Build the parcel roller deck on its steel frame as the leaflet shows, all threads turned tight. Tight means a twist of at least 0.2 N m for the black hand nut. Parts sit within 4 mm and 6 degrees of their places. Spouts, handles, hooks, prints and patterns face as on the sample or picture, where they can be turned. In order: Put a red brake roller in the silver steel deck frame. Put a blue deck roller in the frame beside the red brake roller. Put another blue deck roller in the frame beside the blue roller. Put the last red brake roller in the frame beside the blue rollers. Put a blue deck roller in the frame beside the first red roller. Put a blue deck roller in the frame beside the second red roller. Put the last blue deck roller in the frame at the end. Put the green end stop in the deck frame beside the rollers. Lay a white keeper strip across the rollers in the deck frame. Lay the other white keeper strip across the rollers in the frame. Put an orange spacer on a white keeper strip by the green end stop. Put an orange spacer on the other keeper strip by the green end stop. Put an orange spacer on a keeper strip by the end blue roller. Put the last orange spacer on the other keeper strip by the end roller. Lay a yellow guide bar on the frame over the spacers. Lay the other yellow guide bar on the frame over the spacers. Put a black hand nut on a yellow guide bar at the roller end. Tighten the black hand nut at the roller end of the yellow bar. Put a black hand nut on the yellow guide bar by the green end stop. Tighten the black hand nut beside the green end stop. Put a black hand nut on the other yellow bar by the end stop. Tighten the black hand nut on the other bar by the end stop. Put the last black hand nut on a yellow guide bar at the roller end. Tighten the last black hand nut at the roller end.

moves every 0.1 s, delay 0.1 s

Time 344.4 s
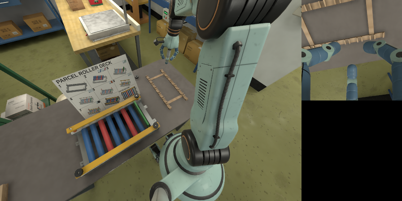C560 R529606392495600498517503599042t500472647i525514647m475515647e536520313 E469560

R515525543500493501500
R505531541500494500500
R493536537501495500500
R482539531501497500500
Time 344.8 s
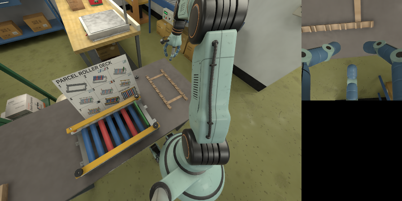C560 R534619412494600496506504600042t500472647i525514647m475515647e538536330 E469560

R471537521501498500500
R461534512
R453527503501499500500
R450520494
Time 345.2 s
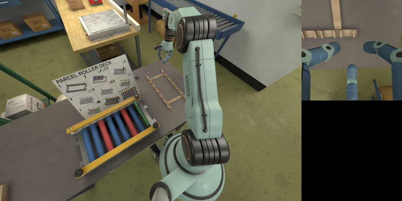C560 R521633418494600496504504600042t500472647i525514647m475515647e531547338 E469560

R449513488
R449508483
R450504480
R451502478
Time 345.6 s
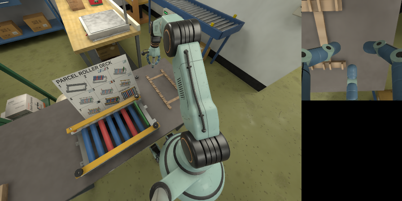C560 R498638413494600497503503600042t500472647i525514647m475515647e521547335 E469560

R453501477
R457500478500499501500
R466500483
R477500489
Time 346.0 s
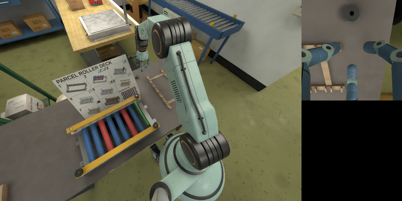C560 R477638403493600497502503600042t500472647i525514647m475515647e513544331 E469560

R489500495
R497500498
hold
hold
